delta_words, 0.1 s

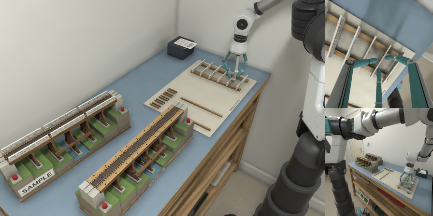R 354 781 1140, 0 100 0, 80 0 -61, 34, tips 0 -13 199, 25 14 200, -25 14 200. Base. Camera 817, 0 66 75, 100 0 0

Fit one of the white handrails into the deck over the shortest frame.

R right 1 down 2t500500500i499499500m500500500 B500500500
